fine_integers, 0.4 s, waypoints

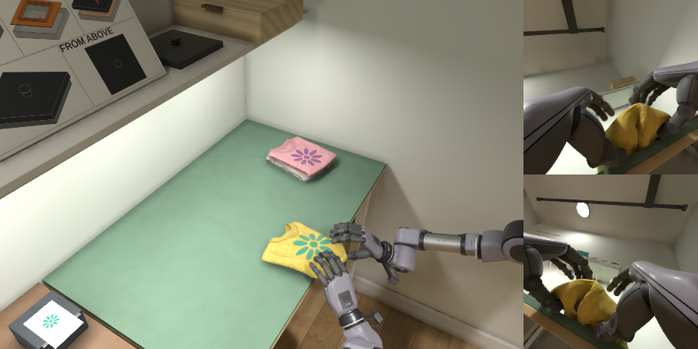R 618 -39 40, 84 51 -17, 15 9 98, 57, tips 15 12 125, 24 83 125, 5 85 125, -14 82 121, -35 82 110. L 616 39 39, 83 -53 -17, -14 10 -98, 59, tips 15 -12 125, 24 -85 126, 5 -86 125, -14 -83 122, -35 -81 111. Base. Camera 386 779 938, 40 -68 -61, -86 -51 1
61813,-3949,3955,9848,17618,14728,5686,1523,1209,12473,2375,8280,12539,500,8509,12527,-1394,8225,12146,-3535,8178,10969,61628,3942,3934,-9696,17761,-14867,5875,1541,-1180,12462,2398,-8527,12561,500,-8584,12533,-1402,-8320,12161,-3518,-8111,11082,0,0,0

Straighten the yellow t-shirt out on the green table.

61690,-5133,5602,9852,17602,14730,5481,1520,1144,12472,2372,8146,12538,500,8191,12527,-1385,8227,12146,-3526,8238,10966,61567,4956,5639,-9692,17747,-14869,5487,1526,-1189,12467,2369,-8121,12561,500,-8118,12537,-1378,-8150,12162,-3533,-8080,10915,-18,0,0
